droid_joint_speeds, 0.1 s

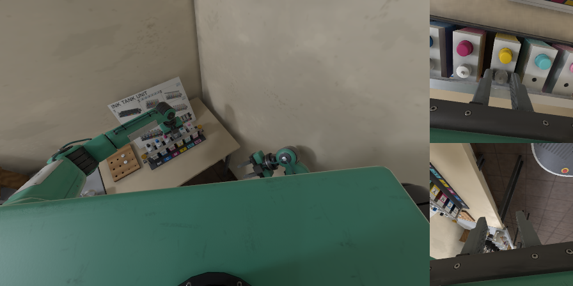R joints -21 24 -4 130 -120 87 -101, 316 -160 184, 4 67 -74, -82 -40 -41, 44. L joints 48 30 -70 82 55 -82 76, 598 175 105, 0 0 -100, 47 -88 0, 26. Torso joints 852. Base. Head -6 61. Camera 120 -7 825, 49 -5 -87, -11 -99 0

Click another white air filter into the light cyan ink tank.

[0.00, 0.00, 0.00, 0.00, 0.00, 0.00, 0.00, 0.60, 0.05, 0.04, 0.04, 0.12, 0.04, -0.11, 0.04, 0.76, 0.000, 0.000, 0.000, 0.00, 0.00, 0.00]
